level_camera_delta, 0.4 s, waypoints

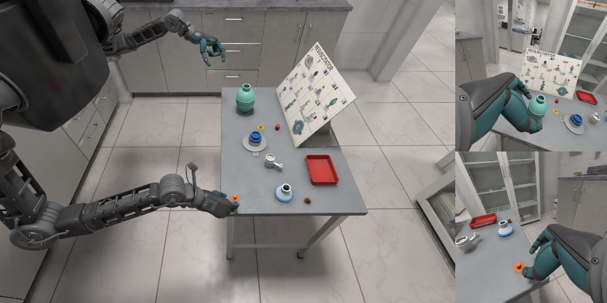R 11 700 347, 38 78 50, 79 0 -61, 20, tips 15 22 124, 15 71 126, 6 44 74, -10 40 66. L -48 498 898, 35 72 -60, -87 0 -50, 35, tips 15 -12 124, 15 -81 125, 6 -44 74, -10 -40 66. Base. Camera 748, 0 78 63, 100 0 0

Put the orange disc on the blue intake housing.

R503505504500500500500t500499500i499500500m500500501r500500499 L500500500500500500501t500501500i500500500m500500500r500500499 B500500500
